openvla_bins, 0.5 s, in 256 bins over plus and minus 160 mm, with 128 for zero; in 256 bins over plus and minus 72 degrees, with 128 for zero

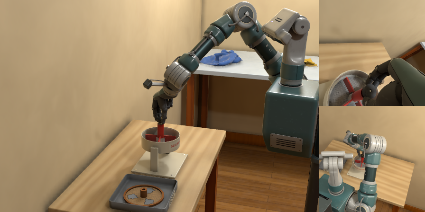R 5 47 1697, -1 94 34, -38 -32 87, 22, tips 15 28 124, 24 65 125, 6 66 125, -11 43 56, -22 42 51. Base. Camera 826, 0 -94 -35

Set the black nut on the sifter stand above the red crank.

127 128 129 127 213 159 19 128 128 128 128 128 128 128 128 128 128 128 128 128 128 128 128 128 128
